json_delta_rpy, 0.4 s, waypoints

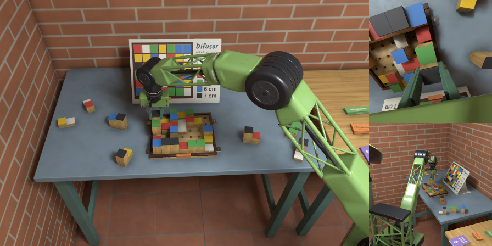R 1003 158 108, 0 0 -100, 70 72 0, 34. Base. Camera 314 723 1074, 45 -49 -75, -73 -69 1

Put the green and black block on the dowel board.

{"arm": {"position": {"x": -0.4, "y": 1.2, "z": -6.1}, "rotation": {"roll": 0.1, "pitch": -0.1, "yaw": -0.2}, "grip": 0.00}, "base": {"forward": 0.0, "left": -0.1, "turn_left": 0.0}}
